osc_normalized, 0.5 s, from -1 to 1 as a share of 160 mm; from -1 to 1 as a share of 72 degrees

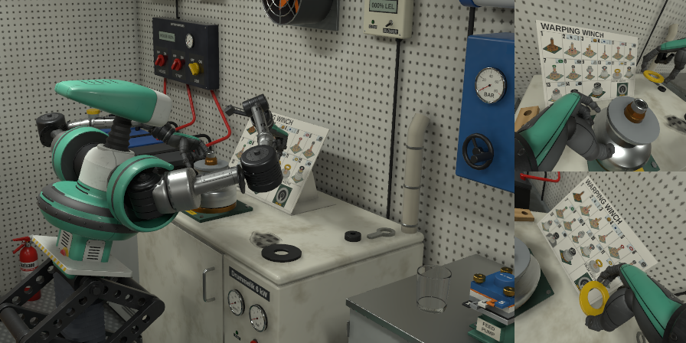R 591 -60 997, 3 -1 -100, 90 44 3, 67, tips 15 5 124, 24 87 126, 6 87 125, -10 41 59, -22 40 53. L 477 174 947, -2 -72 -70, -100 1 2, 44, tips 15 -6 124, 15 -87 125, 7 -43 74, -10 -40 66, -21 -39 60. Base. Camera -661 -1765 1595, 55 78 -29, 82 -58 0

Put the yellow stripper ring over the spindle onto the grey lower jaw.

[-0.458, 0.633, 0.236, -0.001, 0.000, 0.127, -0.08, 0.000, 0.000, 0.000, 0.000, 0.000, 0.000, 0.000, 0.000, 0.000, 0.000, 0.000, 0.000, 0.000, 0.000, 0.000, 0.000, 0.000, 0.000, 0.000, 0.000, 0.000, 0.08, 0.000, 0.000, 0.000, 0.000, 0.000, 0.000, 0.000, 0.000, 0.000, 0.000, 0.000, 0.000, 0.000, 0.000, 0.000, 0.000, 0.000, 0.000]
